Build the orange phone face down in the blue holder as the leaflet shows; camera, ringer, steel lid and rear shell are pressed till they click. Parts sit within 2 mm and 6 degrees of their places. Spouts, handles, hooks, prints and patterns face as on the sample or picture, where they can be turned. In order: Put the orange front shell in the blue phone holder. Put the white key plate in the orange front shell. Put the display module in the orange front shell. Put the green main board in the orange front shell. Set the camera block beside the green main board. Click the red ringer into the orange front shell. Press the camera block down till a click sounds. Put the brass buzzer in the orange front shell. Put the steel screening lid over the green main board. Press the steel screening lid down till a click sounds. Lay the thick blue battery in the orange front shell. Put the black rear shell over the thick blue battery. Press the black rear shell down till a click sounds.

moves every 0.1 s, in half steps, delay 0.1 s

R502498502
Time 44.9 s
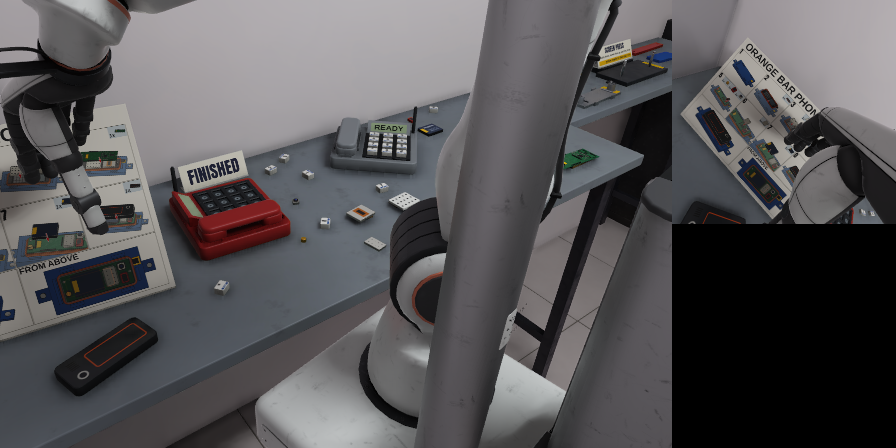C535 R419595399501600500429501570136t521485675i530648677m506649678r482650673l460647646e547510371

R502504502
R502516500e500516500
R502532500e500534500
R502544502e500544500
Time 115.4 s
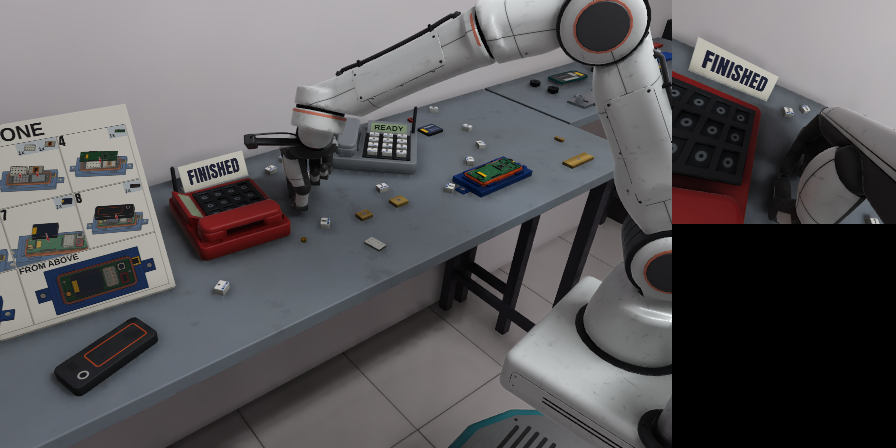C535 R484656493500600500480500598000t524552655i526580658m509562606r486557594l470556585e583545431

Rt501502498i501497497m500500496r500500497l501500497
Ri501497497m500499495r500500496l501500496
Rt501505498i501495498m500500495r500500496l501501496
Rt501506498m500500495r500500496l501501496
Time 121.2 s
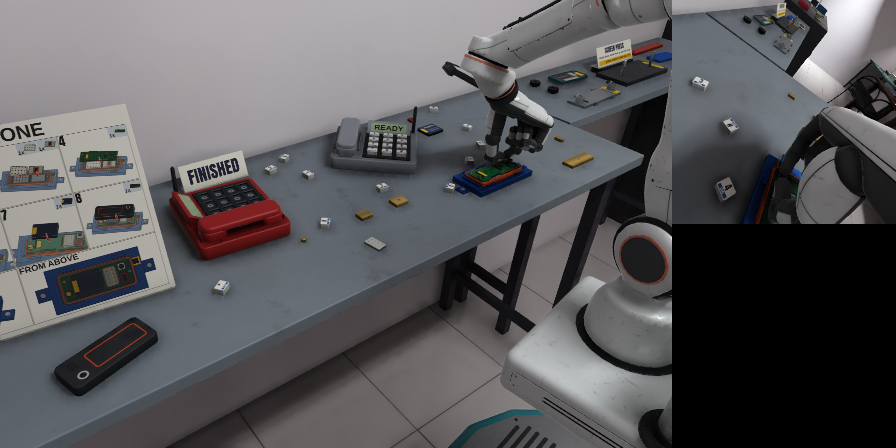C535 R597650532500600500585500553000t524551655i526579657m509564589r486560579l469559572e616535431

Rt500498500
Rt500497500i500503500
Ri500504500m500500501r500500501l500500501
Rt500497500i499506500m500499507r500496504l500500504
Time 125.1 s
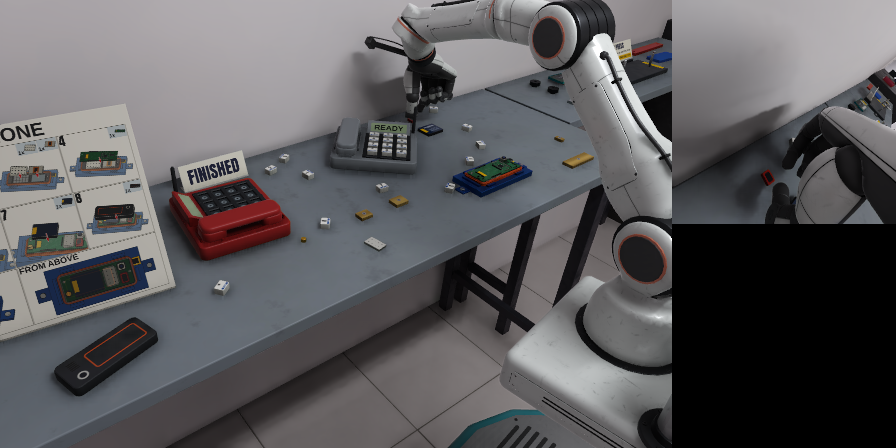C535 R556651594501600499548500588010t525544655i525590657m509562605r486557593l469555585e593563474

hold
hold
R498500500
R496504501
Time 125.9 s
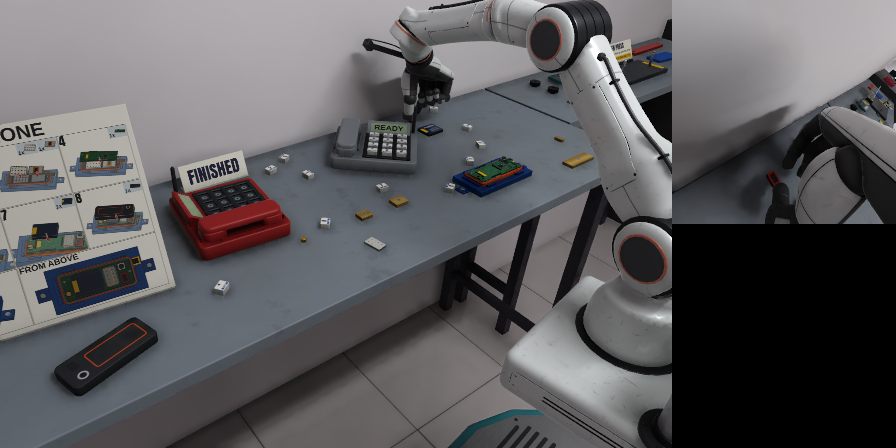C535 R554653595500600500548500588010t525544655i525590657m509562605r486557593l469555585e592564475

R494506501
R496506501
R498506500
R502508498
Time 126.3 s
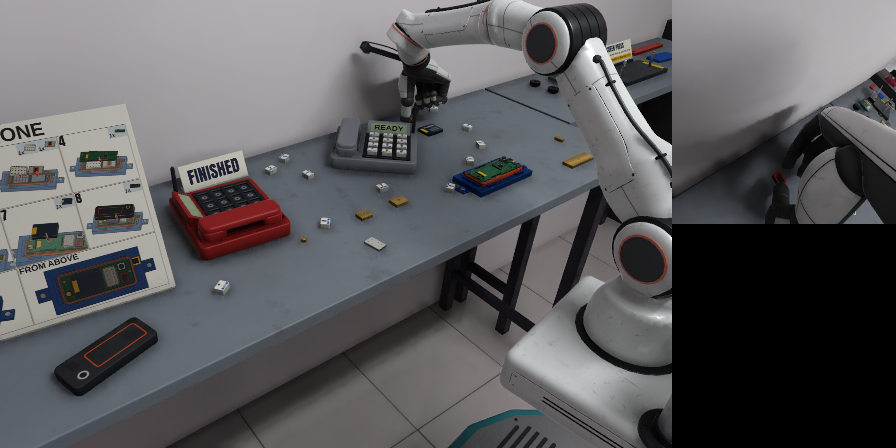C535 R553655595500600500548500588010t525544655i525590657m509562605r486557593l469555585e591566476

R502510498
R502508500
R502508500
R502508498
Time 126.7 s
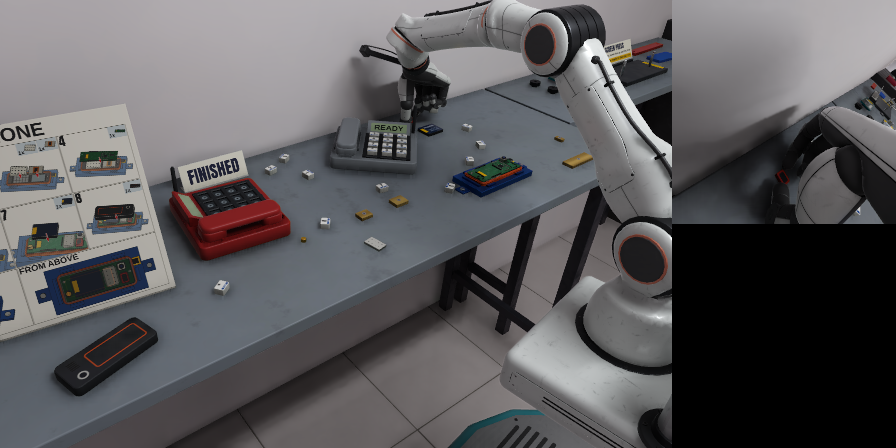C535 R553657595500600500548500588010t525544655i525590657m509562605r486557593l469555585e591566476

R502498498i499500500
hold
hold
R500498498
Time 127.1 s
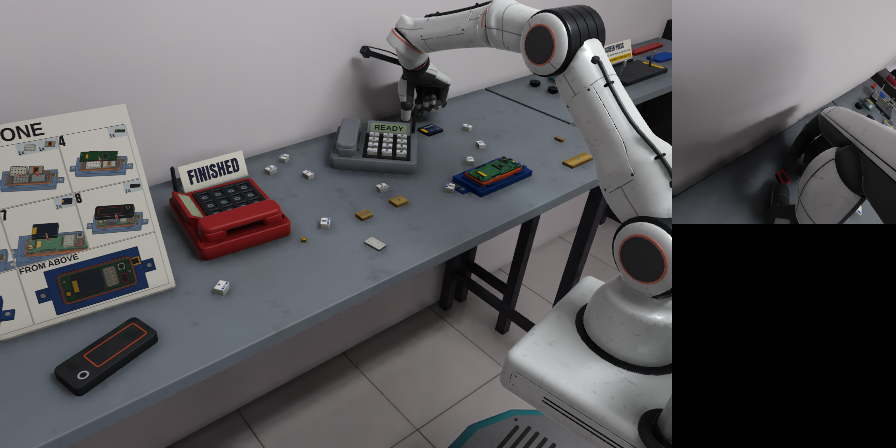C535 R553657595500600500548500588010t525544655i525589657m509562605r486557593l469555585e591566476

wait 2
R503496495
R505494495t500503500i500497500
Rt500505500i501495500
Ri501495500
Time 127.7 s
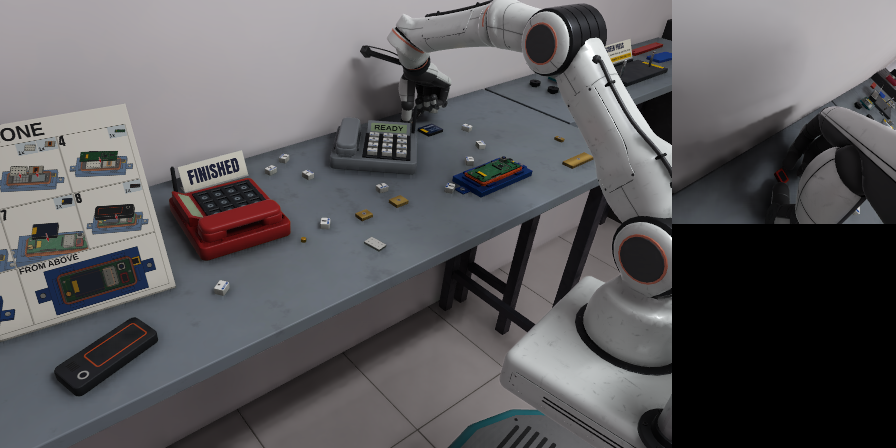C535 R553656595500600500548500588007t525547655i525587657m509562605r486557593l469555585e591565476

Rt500503500i501495500
Rt499502500i500495500
Rt500503500i500495500
Rt500499499i500499499
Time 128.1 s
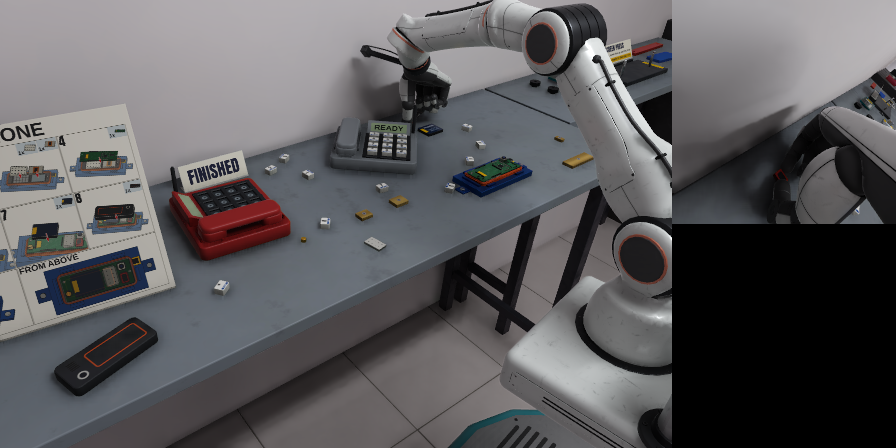C535 R553656595500600500548500588001t524549655i526582657m509562605r486557593l469555585e591565476

Rt501501498i501498498m500500499r500500499l501500498
Rt501505497i501494497m500500495r500500496l501501496
hold
R502496498t500503499i500497499m500500495r500500496l501501496
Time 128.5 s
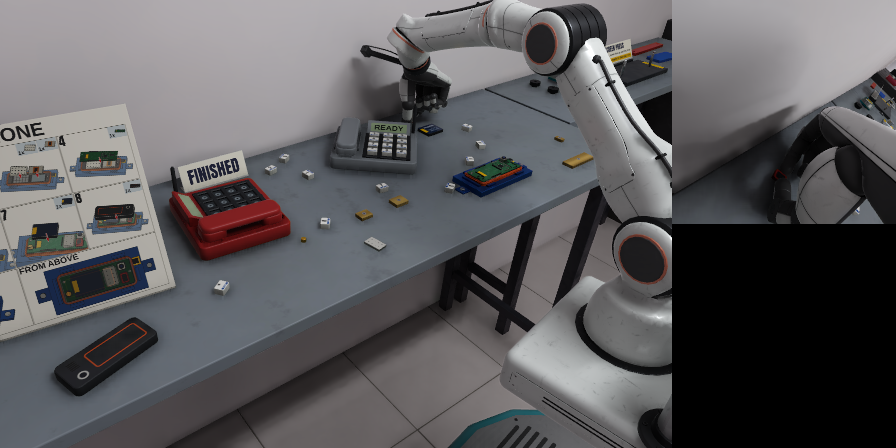C535 R553656595500600500548500588000t525550654i526579656m509562601r486557590l470556582e591565476

Rm500500496r500500496l501501496
Rt500504499m500500496r500500496
Ri501497499m500500496r500501496l500501497
Rm500500496r500501496l500501497
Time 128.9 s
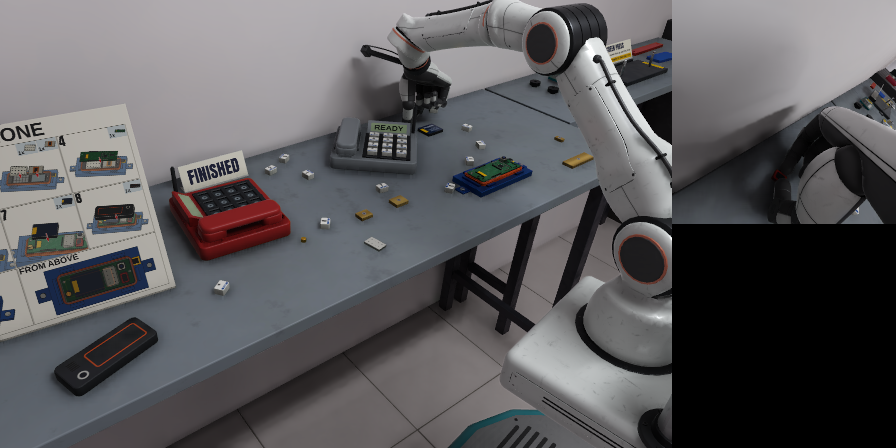C535 R553656595500600500548500588000t524550654i526579656m509562597r486557586l470557578e591565476

R500496500t501505499i501496499m500500496r499501496l500501497
R500486498t501505498m500500496r499501497l500501497
R503472495i500495498m500501497r499502498
R516458485t500506498m500501497r500502498l500501498
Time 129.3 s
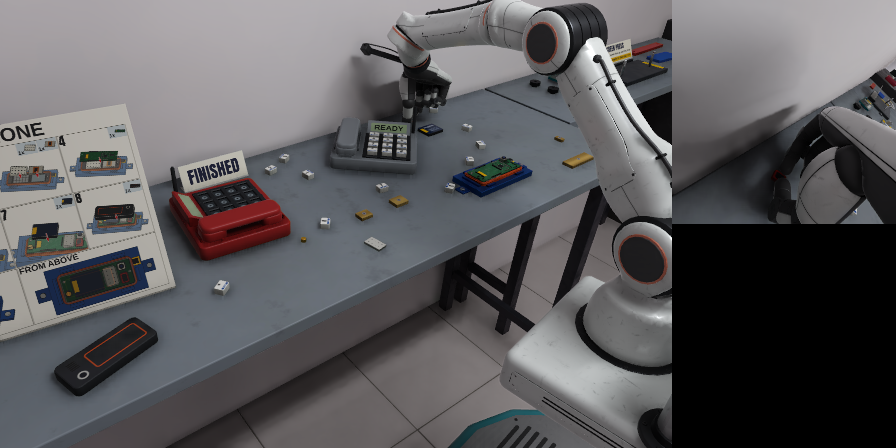C535 R553655595500600500548500588000t524551655i526579657m509562591r486558581l469559574e591565476

R531450470m500502498
R548456451t501506497i501494497r500502499
R560466437
R562482426t501507497
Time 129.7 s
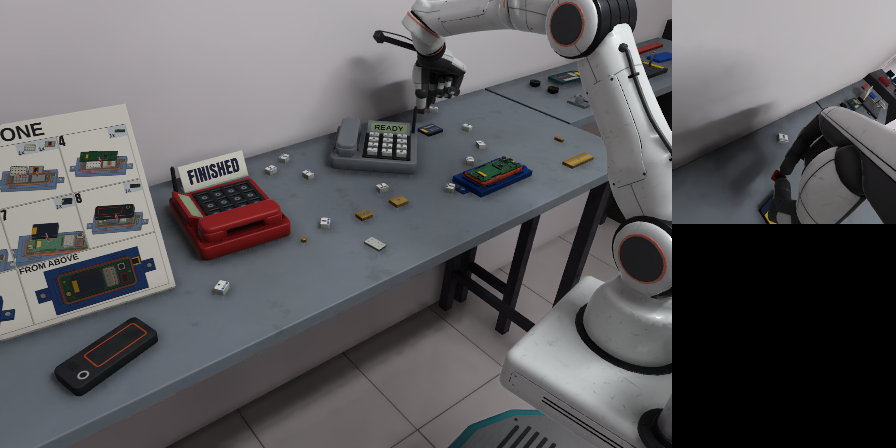C535 R561645587500600500548500588000t524551655i526579657m509564589r486561580l469559572e596556468

R561494420500502500500
R561500419498508500500
R560500415498516500500
R555502416498522498500
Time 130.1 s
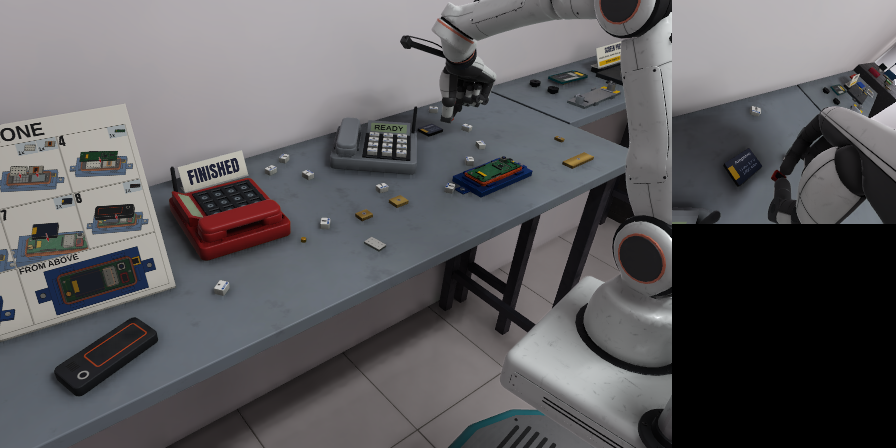C535 R575644570499600501552500586000t524551655i526579657m509564589r486561580l469559572e606544453

R552502414498526498500
R552500414498524498500
R552500414496524499500
R550502414496524499500
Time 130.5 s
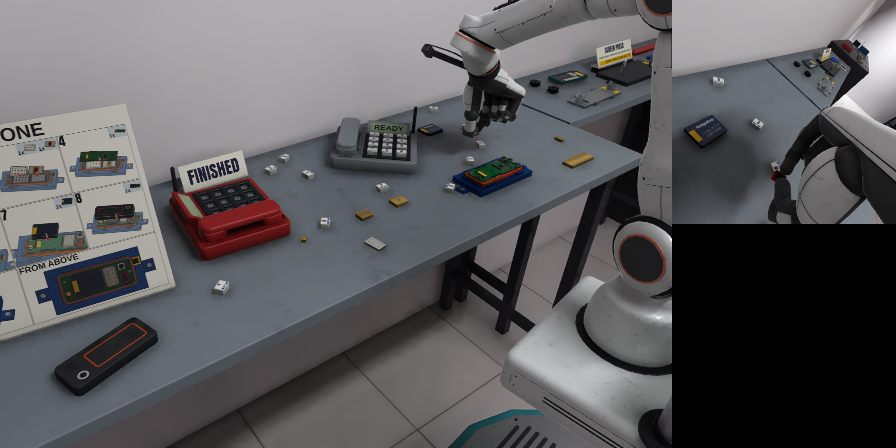C535 R588644549499600502568500573000t524551655i526579657m509564589r486561580l469559572e614536436

R550502412496524499500
R547500419498520498500
R542502426498518498500
R533506442496514499500
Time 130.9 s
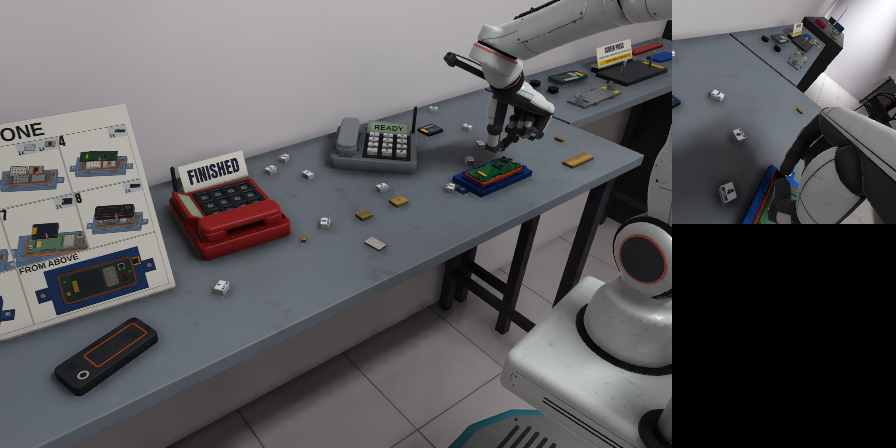C535 R597645533499600502577500563000t524551655i526579657m509564589r486561580l469559572e619534426

R522510462496510499500
R511508482498506498500
hold
hold
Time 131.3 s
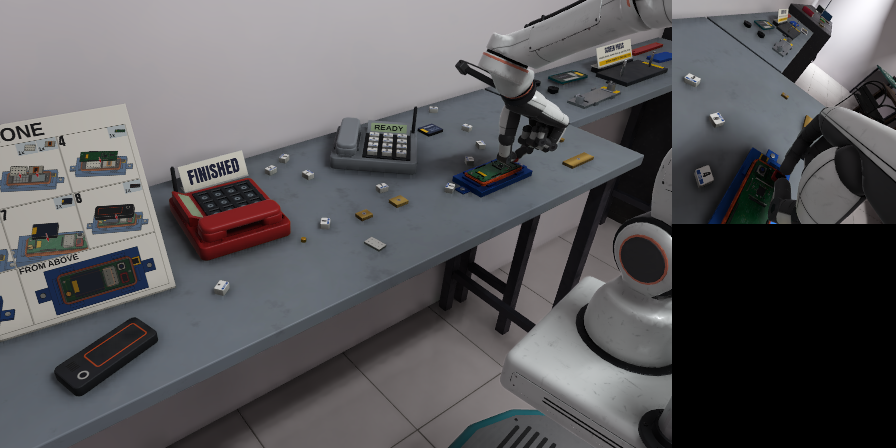C535 R601646525499600501581500558000t524551655i526579657m509564589r486561580l469559572e622534421

hold
hold
R500502500498498500500
R500506502498494500500
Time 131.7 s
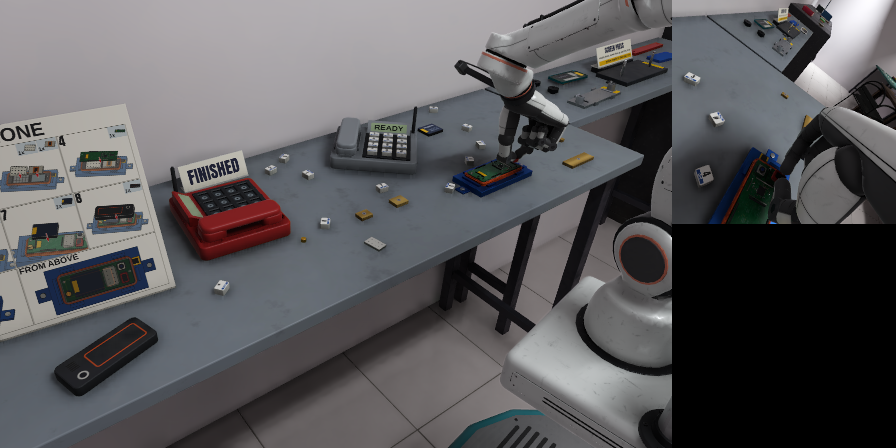C535 R601647525500600500581500559000t524551655i526579657m509564589r486561580l469559572e622534421

R501508504500494500500
R502508502500494500500
R502508502
R502508500500498500500
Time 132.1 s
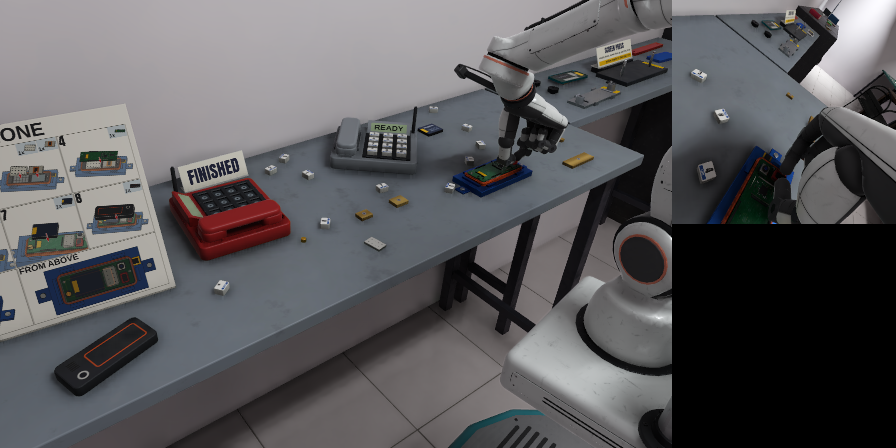C535 R601648526500600499579501562000t524551655i526579657m509564589r486561580l469559572e622534422

R500510500
R500510500
R500510500
R500498500
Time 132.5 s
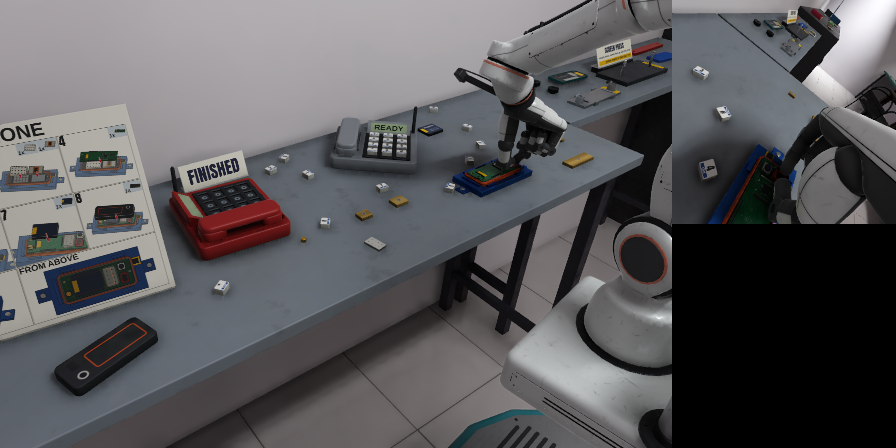C535 R601650526500600500578500562000t524551655i526579656m509564589r486561580l469559572e621534423

hold
hold
hold
hold
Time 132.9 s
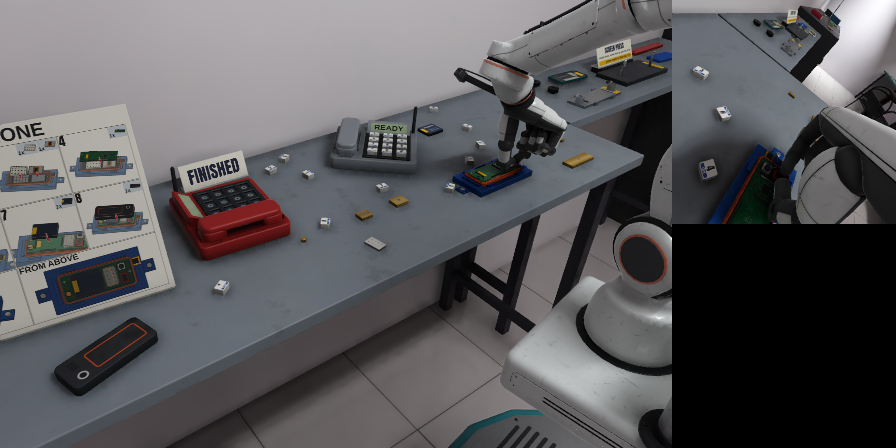C535 R601650526500600499578501562000t524551655i526579656m509564589r486561580l469559572e621534422

hold
Rt501505498i501496499
Rt500501500i500499500
Rt500499500i500501500
Rt500498500i500502500
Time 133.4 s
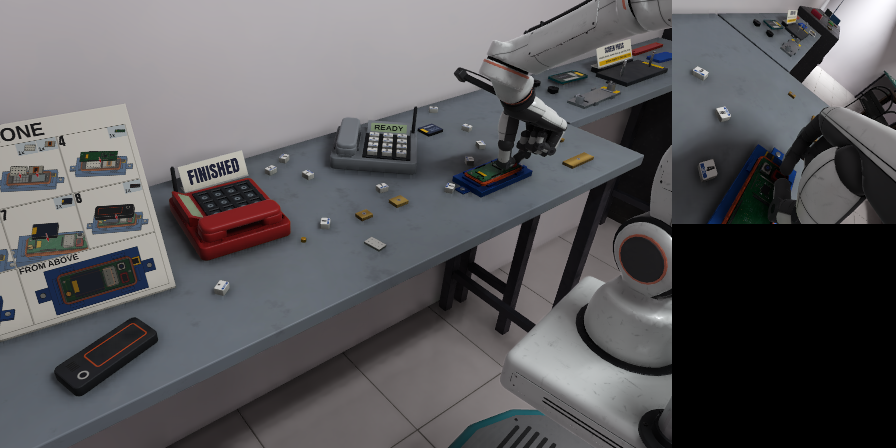C535 R601650526500600500578501562000t524551655i526579657m509564589r486561580l469559572e621534422

Rt500497500i500503500
Rt500496500i499506500m500498506r500497504l501498504
Rm500497510r500496505l500498504
Rt500499499m500497511r500498508l501497508
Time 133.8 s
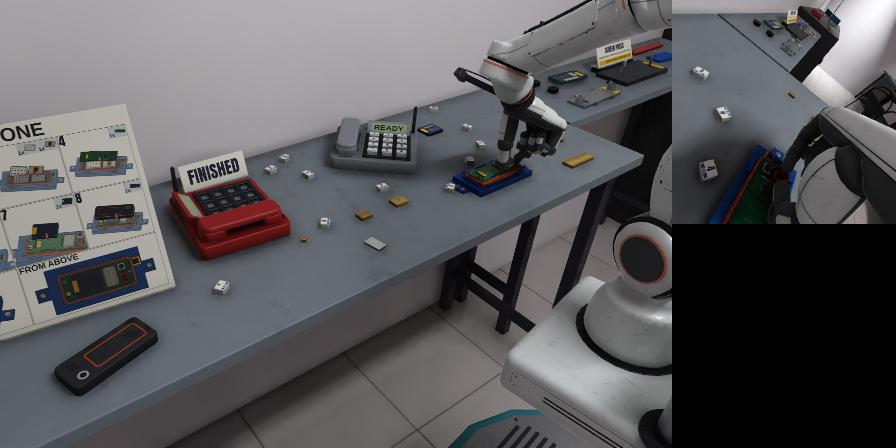C535 R601650526500600500578501562005t524547655i525585657m509562595r486558583l469558575e621534422

Rm499500509r500499505l500499505
Rm500500503r500500503l500500504
Rm500501503r500500503l500500502
Rm500501503r500500503l501500502
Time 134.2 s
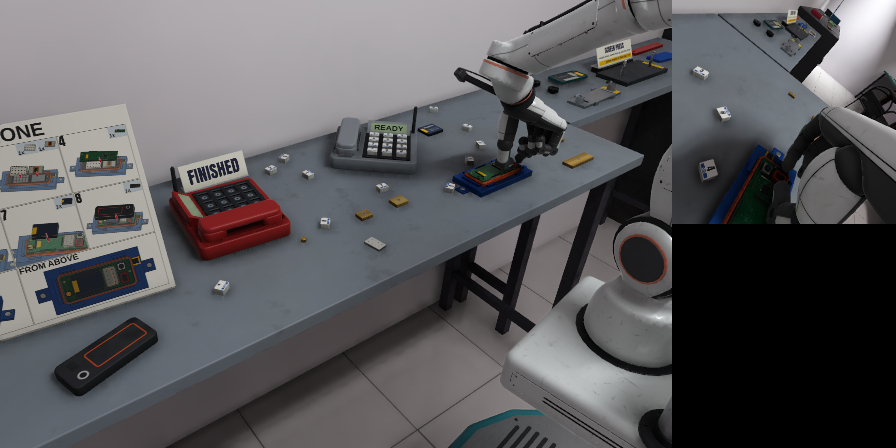C535 R601650526500600500578501562006t524547654i525587657m509561602r486557589l469556581e621534422

Rr500500503l501500502
Rr500500503l501500502
hold
R502496498l500499501
R502486498
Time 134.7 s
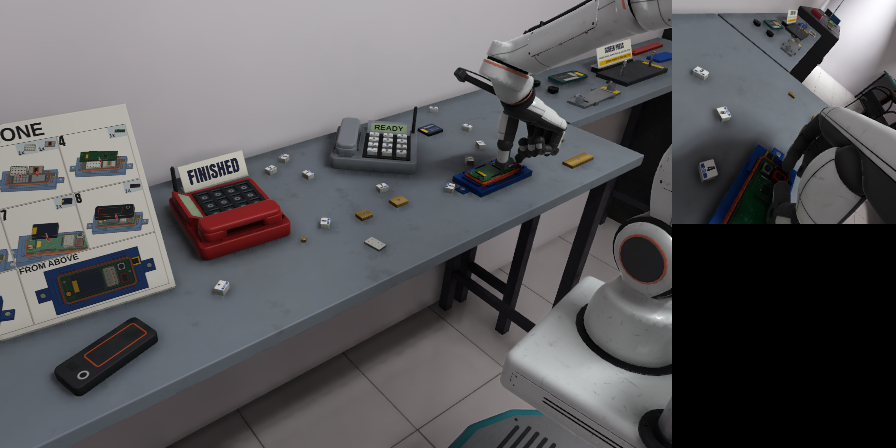C535 R601650526500600500578501562006t524547654i525587657m509562605r486557593l470556584e621534422

R498478498504500497500
R488472502510500488500
R480472503515500479500
R477470506518500477500
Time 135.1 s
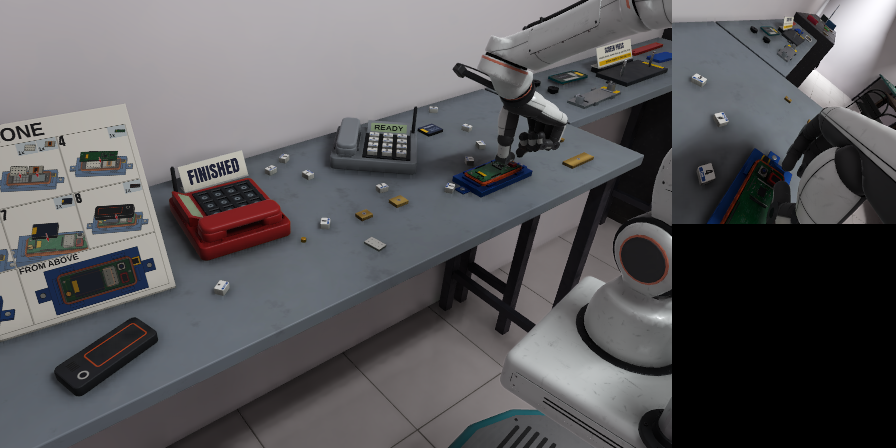C535 R601645526503600503578495562006t524547654i525587657m509562605r486557593l469555584e622534421

R479476506517500481500
R488486502509500490500
hold
hold
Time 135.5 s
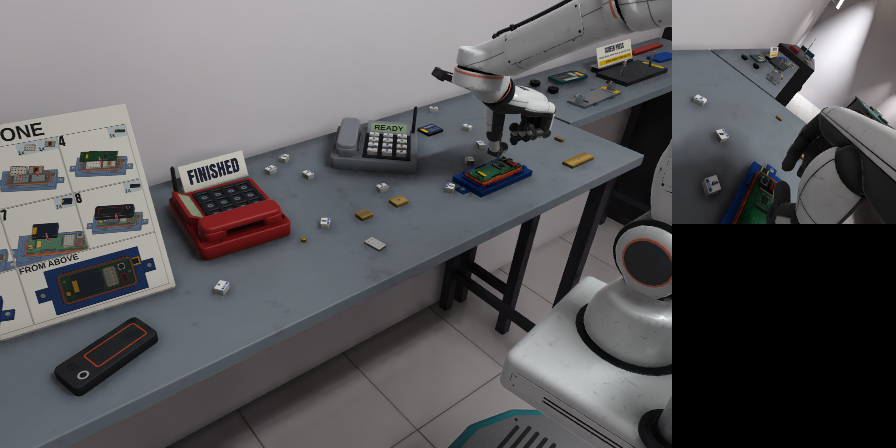C535 R597640528517598514577478561006t524547654i525587657m509562605r486557593l469555584e619534423

hold
Rt510504502i500505502m500500503r500500501
Rt541523501i498532513m498505531r500497512l501499504
Rt561547488i498577506m495555570r497518555l499502527
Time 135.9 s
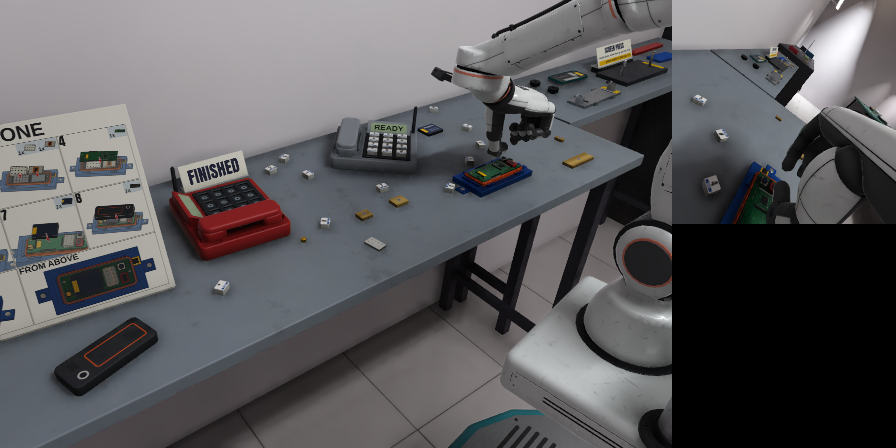C535 R597640528517598514576478561005t531549656i525591659m509561608r486557594l469555585e619534423

Rt554566468i509598482m495630551r490582574l486542561
Rt521571453i514575469m499639506r490643530l474603542
Rt491556459i513536475m502587473l475606507
Rt489527478i506511490m502526481l483565478
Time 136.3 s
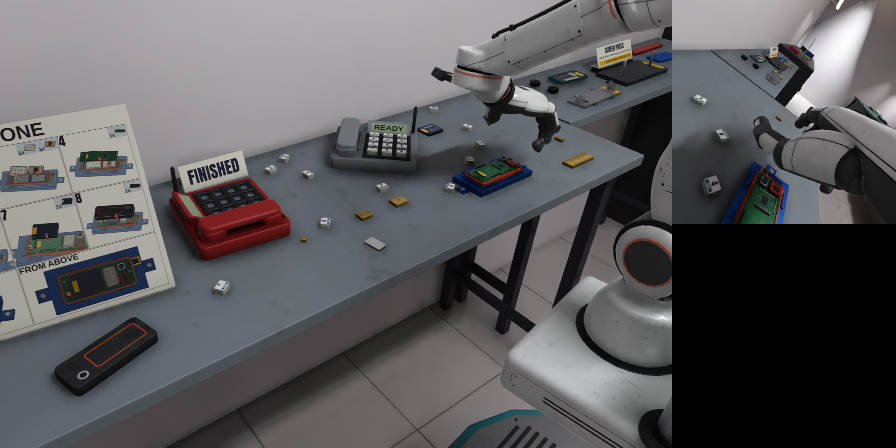C535 R597640528517598514576478561049t595628618i534697644m505699663r476672664l449630648e619534423

Rt491507497i499495506m501500499l496515490
Rt497485512i490463530m499455523r501481512
Rt489465519i486418542m499392516r504421523l505465518
Rt473447515i491385526m502367461r508373485l519410505
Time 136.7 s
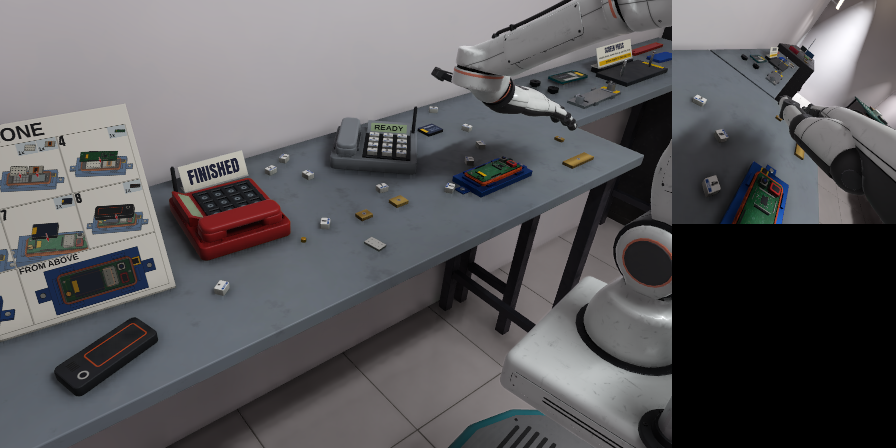C535 R597640528517598514576478561020t580636615i530677662m505678672r476683657l442663632e619534423

Rt456438498i498408506m504409435r509391439l525400464
Rt464455491i502456496m503468447r505448428l517435439
Rt480475492i500489498l510483454
Rt489492496i500497499m500499491r500500488l503499483
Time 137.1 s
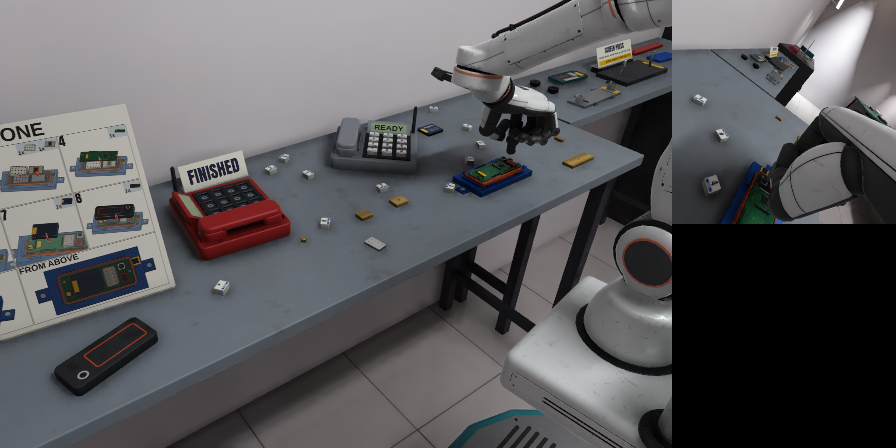C535 R597640528517598514577478561000t537567618i524575679m509562612r486557600l467555594e619534423

Rt496497497i500494498m500500494r500500497l501500495
R500500502t497498498i500497499m500499497
R499502504i500497499m500500499
R497504505i500499500
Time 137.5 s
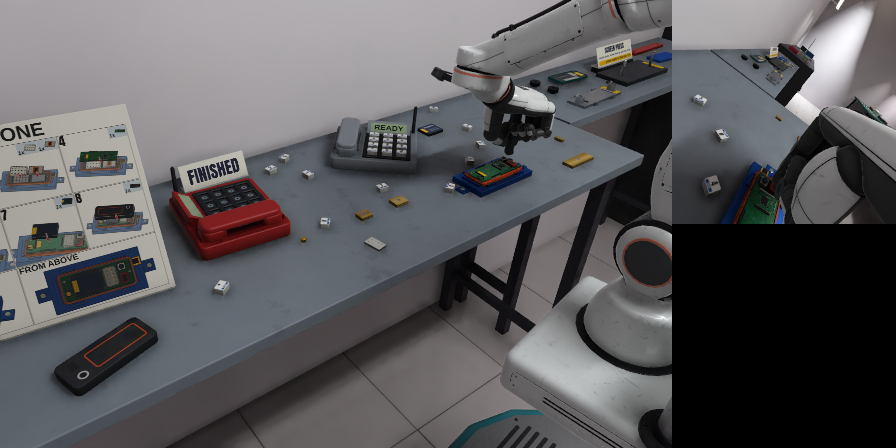C535 R597640528517598514576478561000t530563614i524569677m509561606r486557594l469555585e619534424

R497504505500500498500i500499500
R497502505
R497504505
R498504502
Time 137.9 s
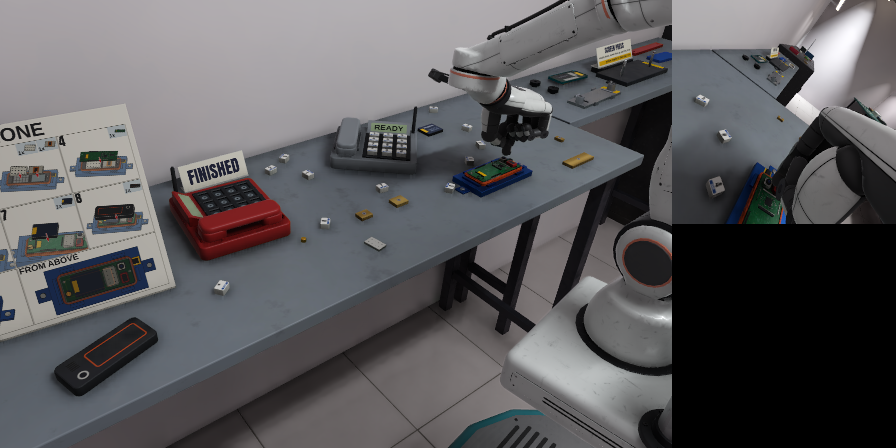C535 R596641529518598514576478561000t530563614i524568677m509562606r486557594l469555585e617534425

R500506502
R502510500
R502514500
R500516500
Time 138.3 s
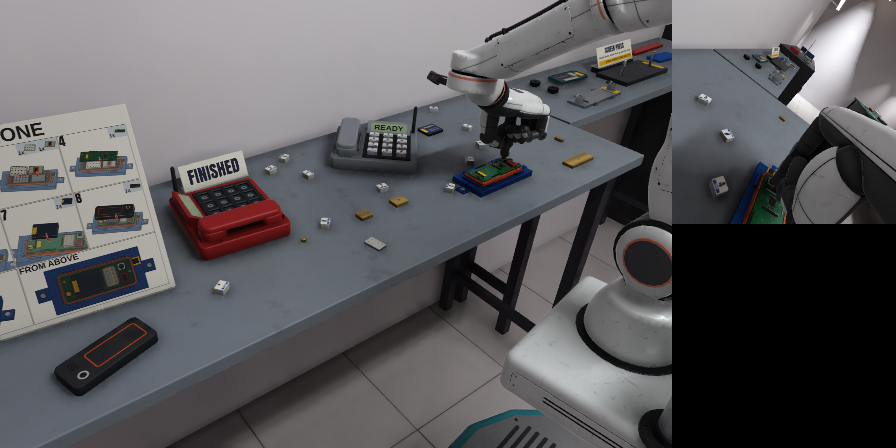C535 R596643530518598514576478561000t530563614i524568677m509562606r486557594l469555585e617534427

R500518498
R502526498
R502532500
R502534500
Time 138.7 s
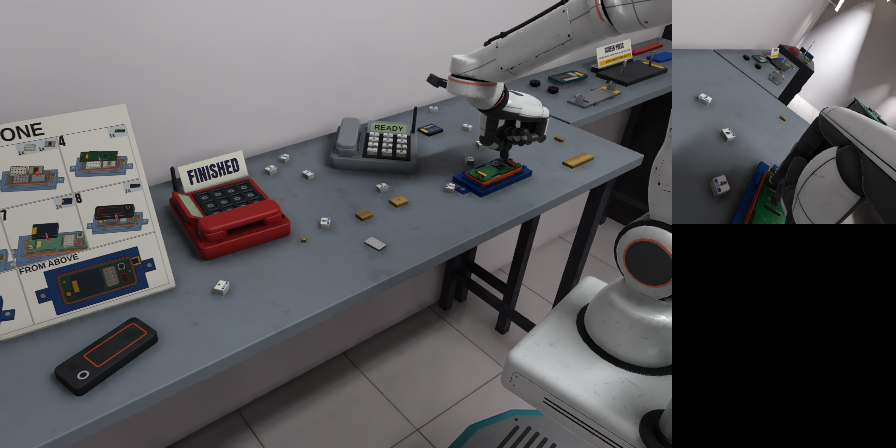C535 R596644530518597515576477560000t530563614i524568677m509562606r486557594l469555585e616534427

R500538500
hold
R502538500
R502530500
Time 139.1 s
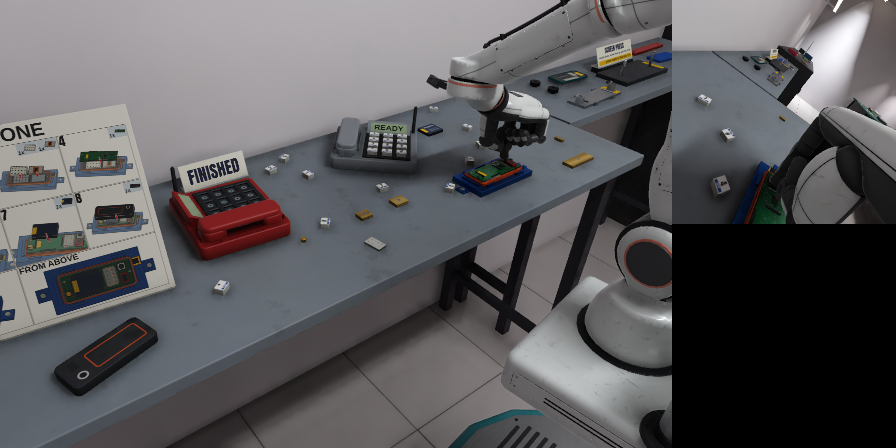C535 R596644530518597516576476560000t530563614i524568677m509562606r486557594l469555585e616534427

R502518500
R502502500
R502486500
R504476501491500508500i500499500
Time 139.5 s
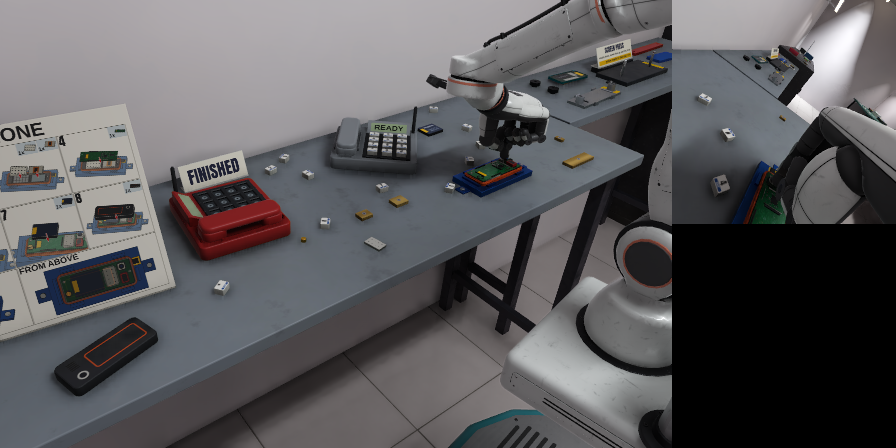C535 R596643530518597514576477561000t530563614i524568677m509562606r486557594l469555585e617535426

R507474503487500516500
R507476503483500521500
R507478503482500523500
R505484503487500516500
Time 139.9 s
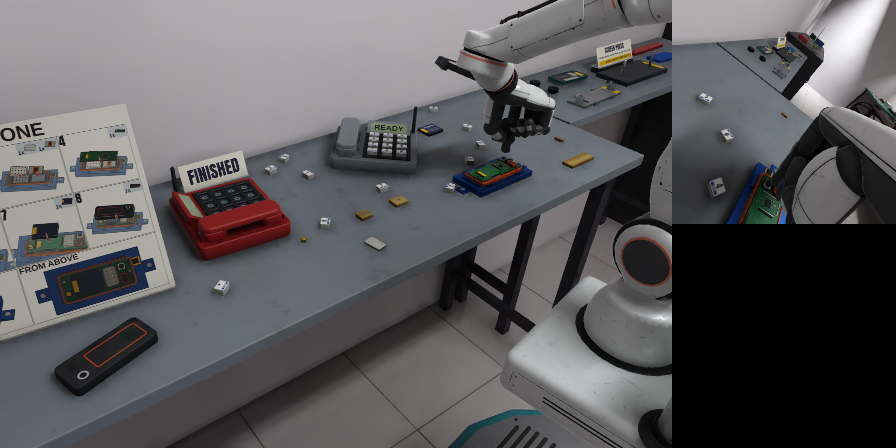C535 R596639530506600504578493562000t530563614i524567677m509562606r486557594l469555585e621534422

hold
hold
hold
hold
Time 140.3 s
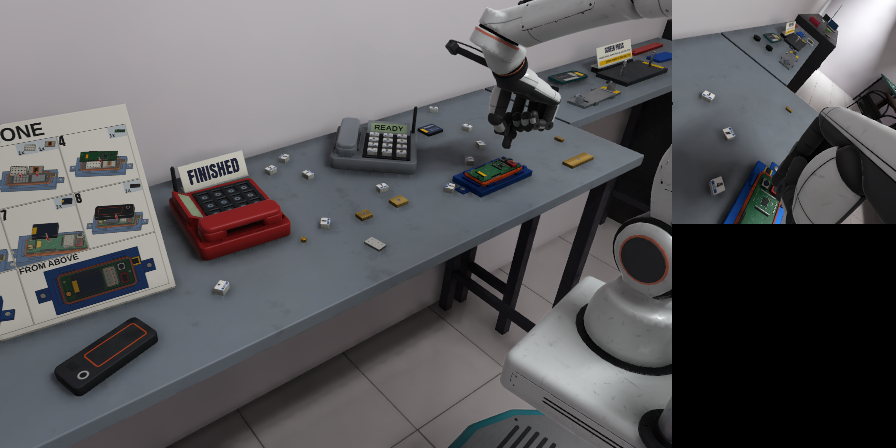C535 R596637530501600500578500562000t530563614i524568677m509562606r486557594l469555585e621534422

Rt500500505i499507502
Rt499496530i497530506
Rt495469556i496557504
Rt493437553i496566497l501501500
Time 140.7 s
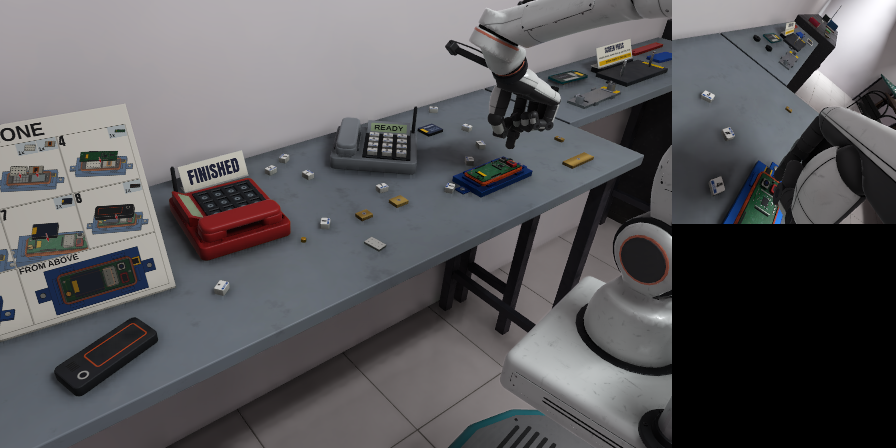C535 R596637530501600500578500562003t528556648i521600683m509562606r486557594l469555585e621534422

Rt494433528i500545494
Rt497457505i501522495
Rt499480498i502508498l501500500
hold
